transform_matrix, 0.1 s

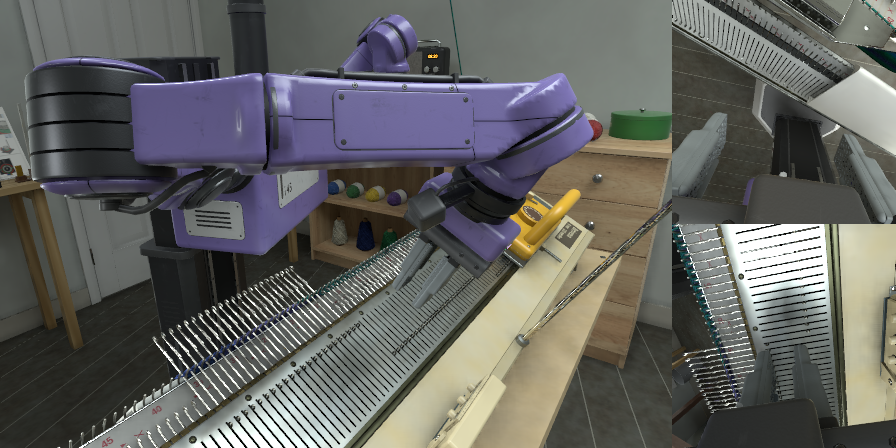R 387 -307 219, -47 17 -87, 81 -30 -50, 18. L 274 135 279, 0 0 -100, 0 -100 0, 94. Base. Camera 445 -765 458, -29 90 -34, 95 30 -3
right matrix: 0.341 0.814 -0.470 0.387 0.940 -0.295 0.171 -0.307 0.000 -0.500 -0.866 0.219; gripper: 0.018
left matrix: 1.000 0.002 0.001 0.274 0.002 -1.000 0.000 0.135 0.001 0.000 -1.000 0.279; gripper: 0.094
base: 0.000 0.000 0.000

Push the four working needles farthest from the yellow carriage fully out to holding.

right matrix: 0.344 0.815 -0.466 0.384 0.939 -0.297 0.174 -0.304 0.003 -0.497 -0.868 0.174
